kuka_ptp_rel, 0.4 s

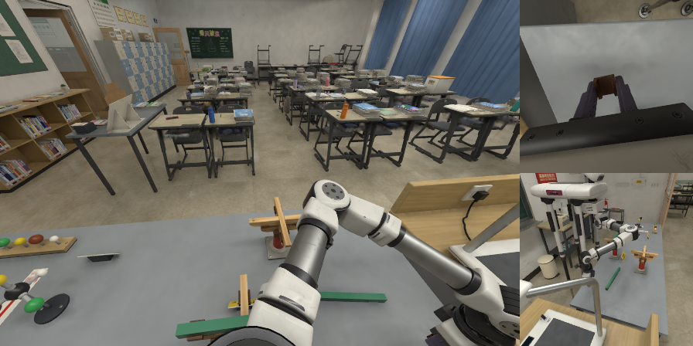R joints 29 94 101 108 90 78 33, 309 -475 74, 0 -1 -100, -18 98 -1, 29. Torso joints 676. Base. Camera 257 -10 683, 80 -9 -59, -11 -99 0

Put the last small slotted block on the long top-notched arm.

PTP_REL {A1 -13.54, A2 5.03, A3 -4.88, A4 10.88, A5 -4.55, A6 2.03, A7 -9.10}
GRIP(0.2)
